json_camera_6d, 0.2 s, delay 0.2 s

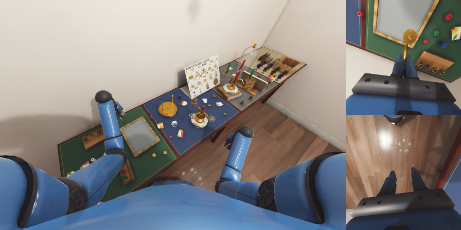R 402 224 820, 0 58 81, -76 -53 38, 41. L -372 12 798, -6 46 88, -67 64 -38, 9. Base. Head -1 54. Camera 1622, 0 -58 -81
{"right": {"position": [0.402, 0.224, 0.820], "rotation": [-0.652, 0.617, -0.441, -0.758, -0.530, 0.380], "gripper": 0.041}, "left": {"position": [-0.372, 0.012, 0.798], "rotation": [0.741, 0.612, -0.275, -0.669, 0.640, -0.378], "gripper": 0.009}, "base": [0.000, 0.000, 0.000], "head": [-0.010, 0.950]}

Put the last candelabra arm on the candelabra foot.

{"right": {"position": [0.402, 0.224, 0.820], "rotation": [-0.652, 0.617, -0.441, -0.758, -0.530, 0.379], "gripper": 0.041}, "left": {"position": [-0.259, -0.013, 0.785], "rotation": [0.785, 0.586, -0.201, -0.619, 0.729, -0.291], "gripper": 0.000}, "base": [0.000, 0.000, 0.000], "head": [-0.009, 0.950]}
